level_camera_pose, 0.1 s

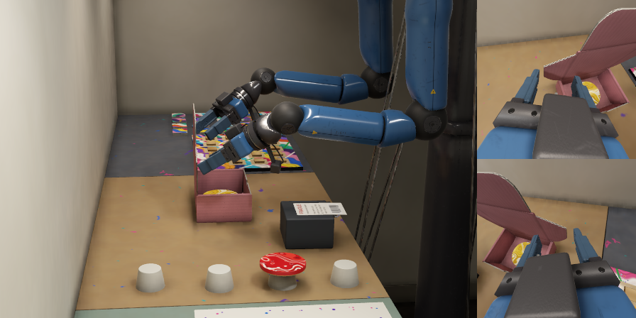R -91 547 2024, -74 53 -43, -50 0 86, 66. L -64 551 1747, -78 56 27, 33 0 94, 66. Base. Camera 717, 0 30 96, 100 0 0
R477637756426553457450500586066 L484638687422556527533500594066 B500500500

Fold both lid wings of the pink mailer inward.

R473640754426553458451499587066 L479640688420553529534500594066
